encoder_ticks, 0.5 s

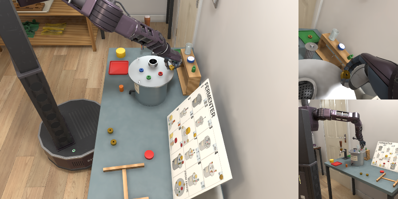R joints 71 71 -114 83 -142 22 -108, 474 -442 942, -1 0 -100, 97 -26 -1, 20, tips 12 22 104, 20 55 105, 5 55 106, -9 34 54, -18 33 49. Torso joints 839. Base. Camera -65 -1129 1722, 34 55 -76, 86 -51 1
2857,2856,751,2991,436,2300,814,20,12,22,104,20,55,105,5,55,106,-9,34,54,-18,33,49,839,0,0,2048

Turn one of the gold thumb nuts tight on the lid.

2830,2855,791,3009,389,2368,903,5,14,32,102,19,49,103,4,48,102,-8,34,50,-17,33,45,839,0,0,2048
